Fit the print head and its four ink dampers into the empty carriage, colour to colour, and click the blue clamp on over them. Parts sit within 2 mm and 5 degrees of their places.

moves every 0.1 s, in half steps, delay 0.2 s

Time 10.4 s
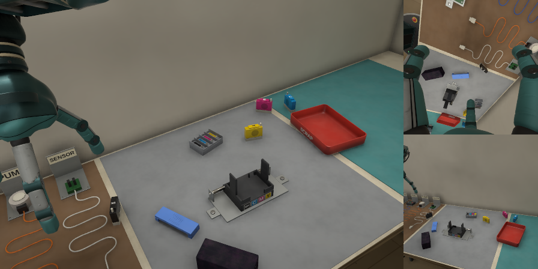C536 R444576338500600500462500592148t500416653i573542653m427542653e493498325

hold
R503504511500504500500t500506500i495497500m505497500
R504514527501512503500t500512500i490494500m510494500
R512524546503520503500t500511500i490494500m510494500
R521530566503526503500t500509500i491495500m509495500e529546533
R530536577503532503500t500506500i491495500m509495500e541578535
R538538582503534503500t500505500i491495500m509495500e550576535
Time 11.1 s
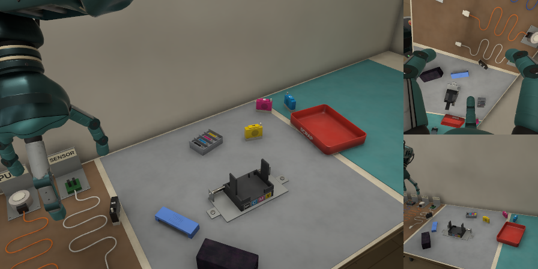C536 R446579345499600502472498596127t500428653i562536653m438536653e495501328

R547538581503536505500t500505500i491495500m509495500e554572534
R555538577503538505500t500507500i491495500m509495500
R562536573503538503500t500508500i490494500m510494500
R569534567503536503500t500508500i490494500m510494500
R573532560503536503500t500508500i492495500m508495500
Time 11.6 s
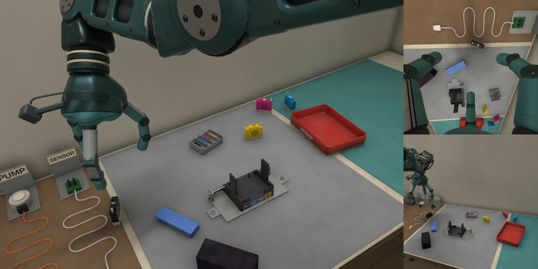C536 R458590367496600505506496600100t500438653i549528653m451528653e508521337

R579530553501538503500t500508500i496498500m504498500
R582528546501538503500t500508500i497498500m503498500
R587526537501536504500t500500499i499499500m501499500
R591524530501536504500t500512498i482489495m518489495
R594522522499538502500t500503500i499500500m501500500
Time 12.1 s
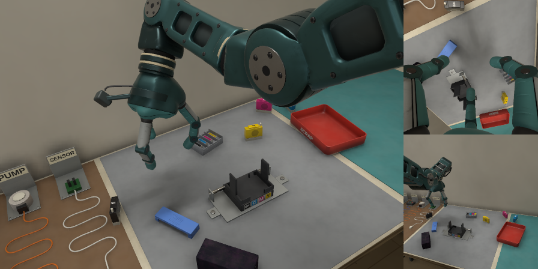C536 R480598382495600508541495591077t500450653i540523653m460523653e526538341

R595518512499538502500t500504500i499499500m501499500
R597516504499536504500t500499501i508505502m492505502
R592512496499532504500
R580508488499530502500i504502500m496502500
R561506486498522499500
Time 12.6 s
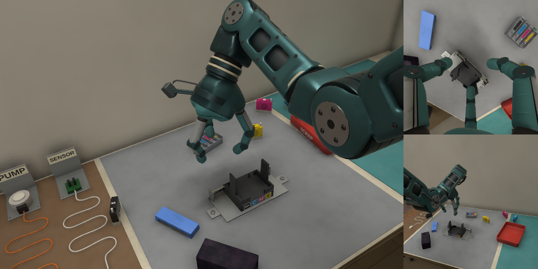C536 R506603386494600508570498571069t500455653i536521653m464521653e546554335

R542504488496514499500
R521502494
R507500498
hold
R500500500
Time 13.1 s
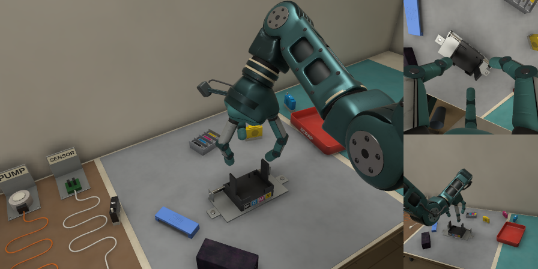C536 R518604383495600507580500560073t500455653i539522652m461522652e555561328

hold
B504500501
B515500502
B529500505
B542500507
B552500509
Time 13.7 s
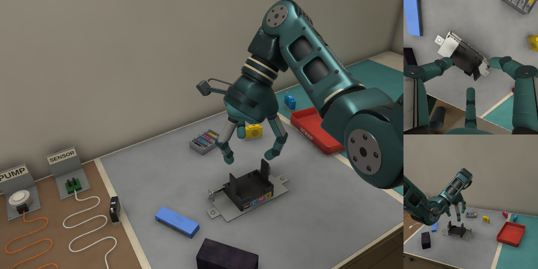C536 R518604385495600508580499561073t500455653i539522652m461522652e554561331

B557501510
B558501510
B555500508
B548500506
B538500507
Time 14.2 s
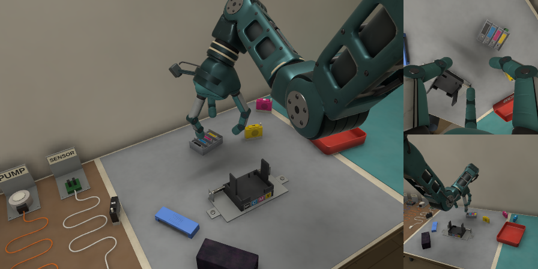C536 R502605410495600507577499563073t500455653i539522652m461522652e540561355

B525500505
B511500502
hold
hold
hold
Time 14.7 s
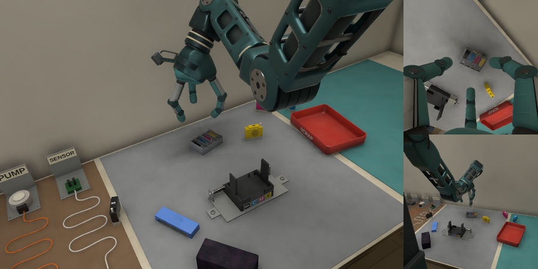C536 R492605425495600506576500565073t500455653i539522652m461522652e531561372

hold
hold
hold
hold
hold
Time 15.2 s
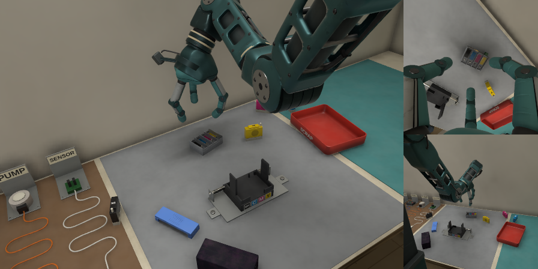C536 R492604424495600507576499565073t500455653i539522652m461522652e532561371

R501498498503504503500
R500504500505506504500
R500524500500500500500
R500542500494492494500
R500552500490488492500
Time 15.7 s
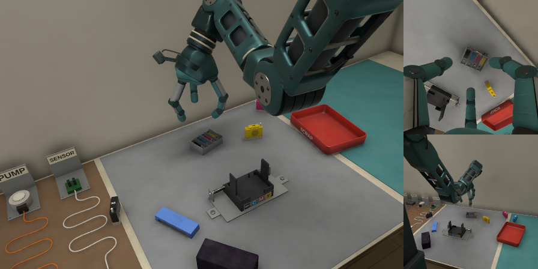C536 R493604424493599509578499563073t500455653i539522652m461522652e532562370

R501554498488488492500
R500542500492492493500
R500528500
R501514498
R503506499500498500500
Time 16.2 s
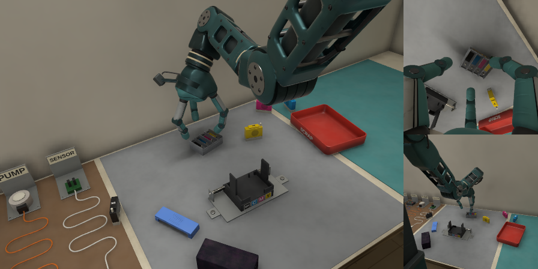C536 R493617424499600500572500569073t500455653i539522652m461522652e530559374

hold
hold
R497514501498504499500
R497530503499508497500
R499540502
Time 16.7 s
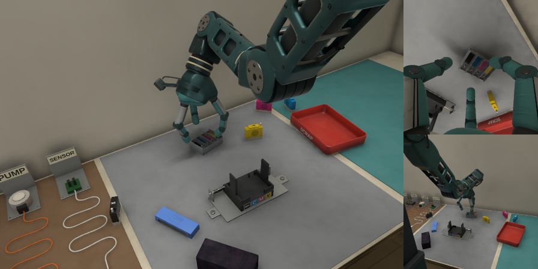C536 R493619424500600500571500570073t500455653i539522652m461522652e530559374

R500542500
R500534500
R500522500
R500512500
hold
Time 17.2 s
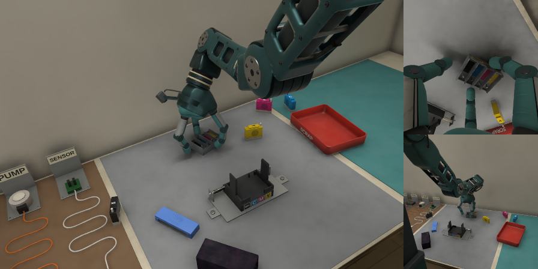C536 R493629424501600500574500567073t500455653i539522652m461522652e529557376

hold
hold
Ri483490500m517490500
hold
hold
Ri482489497m518489497
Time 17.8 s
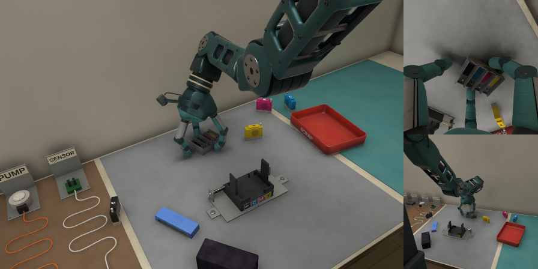C536 R493631424501600500574500568068t500455653i536521653m464521653e529557376

Ri478488495m522487495
hold
hold
hold
hold
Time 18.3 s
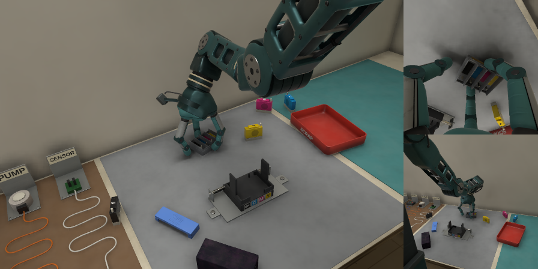C536 R493630424501600500574499567061t500455653i531518656m469518656e529557376

R501496498
R501486498
R499470502
R500460500
R500460500
R500468500
R500482500
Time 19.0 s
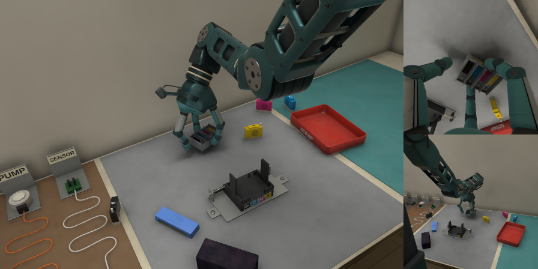C536 R493624424501600500574500568061t500455653i531518656m469518656e529558375

hold
hold
R500498500
R500490500e500490500
R500474500e500474500
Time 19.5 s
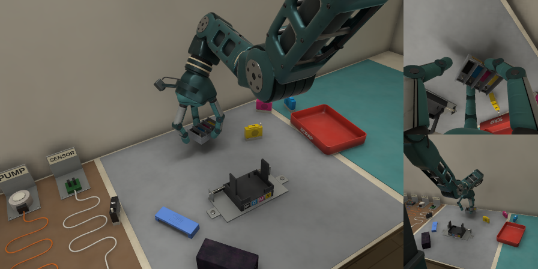C536 R493620424501600500574500568061t500455653i531518656m469518656e530558375

R500460500e500462500
R500450500e500458500
R500450500e500458500
R500456500e500460500
R500462500e500462500
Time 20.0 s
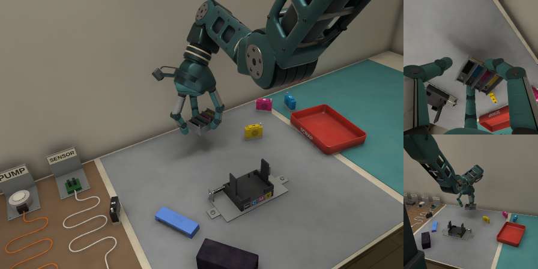C536 R493612424501600500574500568061t500455653i531518656m469518656e530551375

R500472500e500462500
Re500474500
R500498500
hold
hold
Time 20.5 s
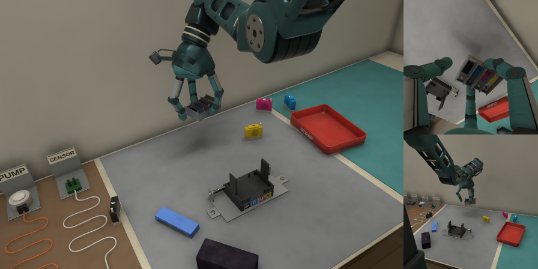C536 R493603424501600500574500568061t500455653i531518656m469518656e530541375

hold
R507496484500502500500
R516494465503506499500
R524496447503508497500
R530496434504510495500
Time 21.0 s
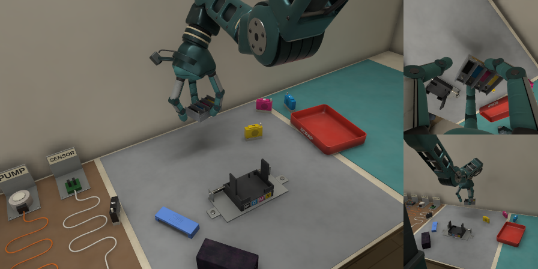C536 R494603422501600500575499567061t500455653i531518656m469518656e530542373

R536498423504512493500
R537500419504512493500
R539500418504512493500
R539500418504512493500
R537500419504512495500
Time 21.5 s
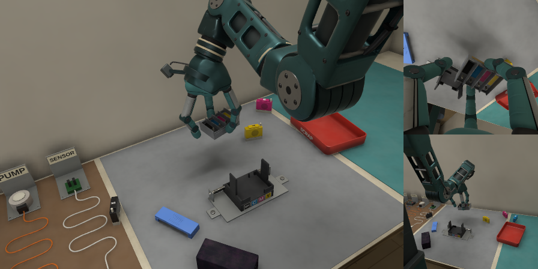C536 R503602402506600504581493558061t500455653i531518656m469518656e538553353

R536502421504510495500
R533506431502508494500
R527510444502508494500
R517516461
R509518480501502498500
